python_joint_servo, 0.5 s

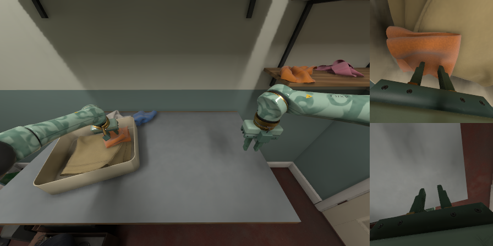R joints 111 52 -110 108 -114 95 30, 466 -261 168, 0 0 -100, -8 -100 0, 31. L joints 82 44 -91 59 88 -65 59, 657 414 55, 39 12 -91, -31 95 -1, 34. Torso joints 329. Base. Head 0 40. Camera 155 0 555, 77 0 -64, 0 -100 0
right.servo_j([1.931, 0.913, -1.912, 1.885, -1.982, 1.652, 0.522])
right.gripper.move(0.031)
left.servo_j([1.429, 0.767, -1.580, 1.036, 1.534, -1.132, 1.028])
left.gripper.move(0.034)
torso.move(0.329)
base.move(0.000, 0.000, 0.000)
head.move(0.001, 0.698)

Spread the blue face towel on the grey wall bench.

right.servo_j([1.930, 0.913, -1.912, 1.883, -1.981, 1.651, 0.521])
left.servo_j([1.570, 0.822, -1.559, 1.189, 1.680, -1.378, 1.085])
left.gripper.move(0.046)
